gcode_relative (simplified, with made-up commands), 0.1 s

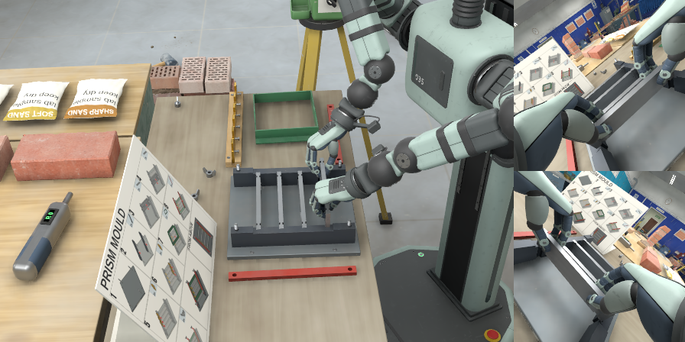R 417 19 80, 12 25 -96, 98 -19 8, 4, tips 13 32 104, 17 50 105, 3 47 106, -10 44 102. L 466 130 81, -5 -29 -96, -87 47 -10, 4, tips 12 -30 105, 16 -48 105, 4 -47 105, -11 -44 102. Base. Camera 997 1094 1065, -28 -73 -63, -92 40 -5

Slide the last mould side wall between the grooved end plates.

T1 G91 G1 X0.0 Y0.0 Z0.0 A0.0 B0.0 C0.0 S0.0
T2 G91 G1 X0.0 Y0.0 Z0.0 A0.0 B0.0 C0.0 S0.0
